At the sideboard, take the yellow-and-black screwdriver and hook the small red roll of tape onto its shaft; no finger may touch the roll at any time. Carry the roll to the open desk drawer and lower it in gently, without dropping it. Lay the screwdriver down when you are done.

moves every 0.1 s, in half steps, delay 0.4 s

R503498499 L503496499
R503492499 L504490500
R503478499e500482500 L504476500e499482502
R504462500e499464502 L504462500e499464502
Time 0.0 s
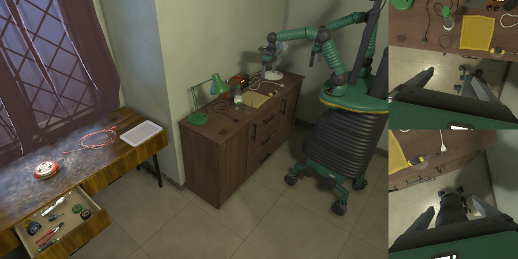C536 R731728765500600500575500566110e795631730 L621715701500600500575500566110e695640675

R504454500e497456501 L503454499e497456501
R504460500e496458503 L503458499e497458501
R503472499e496470503 L503470499e497470501
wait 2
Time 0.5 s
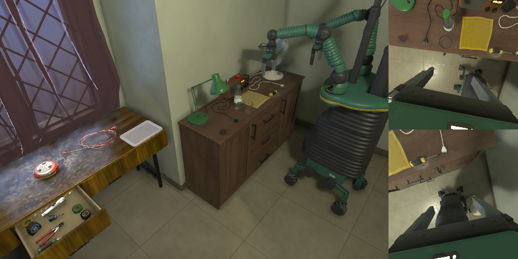C536 R731722765500600500575500566110e796627730 L621710701500600500575500566110e695637675

hold
hold
R503496499 L504496500
B501502497
B504509487
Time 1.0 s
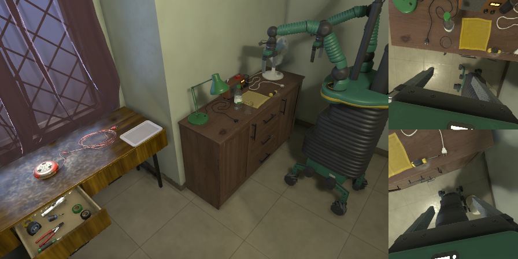C536 R731718765500600500575500566110e795621730 L621706701500600500575500566110e695631675

B509520472
B514531457
B518539445
B521544437
B522547433
B521545435
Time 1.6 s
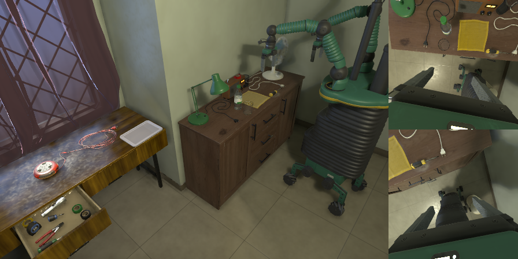C536 R732718766500600500578500563110e793621728 L620705707500600500578500563110e690631678

B519540441
B516533451
B512524465
B506512481
hold
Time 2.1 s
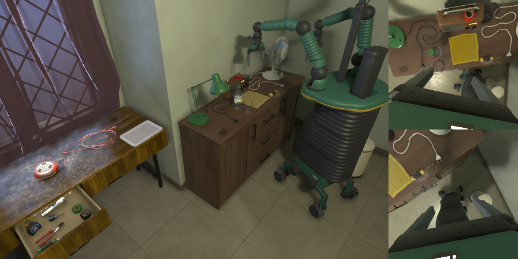C536 R724718768501600500591499543110e777621717 L602706737501600500591499543110e666631692

hold
hold
hold
hold
hold
